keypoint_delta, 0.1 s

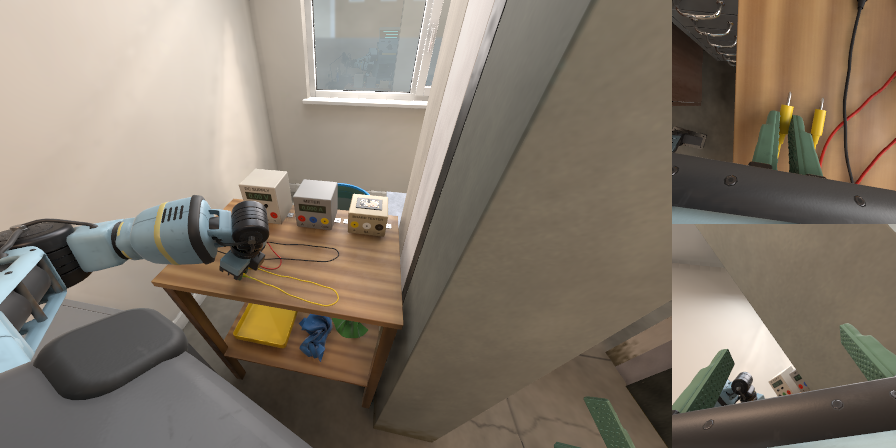R 254 303 41, -17 -47 87, 83 41 38, 110. L -252 475 380, -38 91 14, 34 0 94, 11. Base. Head 28 39. Camera 505, 0 63 78, 100 0 0

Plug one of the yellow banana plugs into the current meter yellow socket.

R500500500 L513470504506500501509500524 B500500500
